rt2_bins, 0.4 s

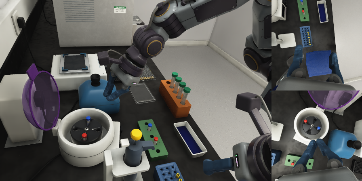R 495 -245 171, 51 1 -86, 43 -87 24, 0. L 331 45 219, -14 -39 -91, -93 37 -1, 72. Camera 565 156 498, -27 -75 -60, -96 26 10

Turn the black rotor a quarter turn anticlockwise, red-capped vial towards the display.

0 138 136 109 127 121 127 255 128 128 128 128 128 128 0
